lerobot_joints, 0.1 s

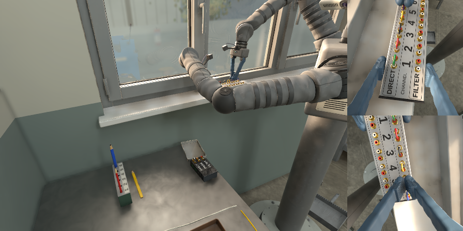R joints 150 5 -144 107 -38 52 154, 471 -22 1100, 9 13 -99, 85 -53 0, 0. L joints 75 35 -60 81 157 -122 150, 526 106 1062, -35 -56 -75, -85 53 -1, 74. Camera 138 1042 1428, 52 -71 -47, -82 -57 -5
{"right_j1.pos": 149.8, "right_j2.pos": 5.0, "right_j3.pos": -143.6, "right_j4.pos": 106.5, "right_j5.pos": -37.9, "right_j6.pos": 52.3, "right_j7.pos": 154.0, "right_grip.pos": 0, "left_j1.pos": 75.5, "left_j2.pos": 34.9, "left_j3.pos": -60.3, "left_j4.pos": 80.7, "left_j5.pos": 157.4, "left_j6.pos": -121.9, "left_j7.pos": 150.0, "left_grip.pos": 60}

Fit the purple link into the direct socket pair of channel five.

{"right_j1.pos": 150.3, "right_j2.pos": 5.1, "right_j3.pos": -143.3, "right_j4.pos": 105.9, "right_j5.pos": -37.8, "right_j6.pos": 53.9, "right_j7.pos": 153.2, "right_grip.pos": 0, "left_j1.pos": 76.0, "left_j2.pos": 34.6, "left_j3.pos": -60.9, "left_j4.pos": 80.5, "left_j5.pos": 157.8, "left_j6.pos": -122.5, "left_j7.pos": 150.1, "left_grip.pos": 84}
